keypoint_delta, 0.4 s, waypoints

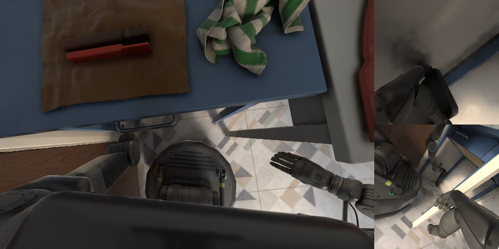R 351 532 -129, -19 98 10, -87 -21 45, 50, tips 15 14 124, 21 79 125, 4 79 125, -13 79 122, -27 82 110. L -403 669 343, 9 7 99, 100 1 -9, 96, tips 15 26 116, 21 -117 117, 5 -116 120, -12 -115 117, -29 -110 98. Base. Head 5 55. Camera 970, -5 100 8, 100 5 0

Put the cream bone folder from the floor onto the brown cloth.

Rt500500500i500500500m500500500r500500500l500500500 L509501477491498506491498497t496482506i499522507m500514502r501512504l500500500 B500500500
